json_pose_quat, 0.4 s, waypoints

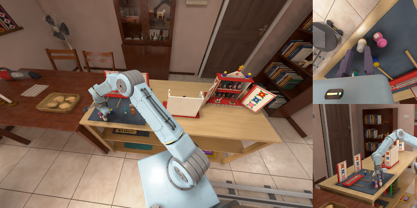R 562 388 84, -12 22 -97, 84 53 2, 29. Base. Head -19 49. Camera 14 159 710, 62 -21 -76, -32 -95 0
{"arm": {"position": [0.562, 0.388, 0.084], "rotation": [0.104, -0.478, -0.870, -0.067], "gripper": 0.029}, "base": [0.000, 0.000, 0.000], "head": [-0.331, 0.857]}

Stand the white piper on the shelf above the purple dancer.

{"arm": {"position": [0.560, 0.387, 0.069], "rotation": [0.110, -0.477, -0.869, -0.068]}}
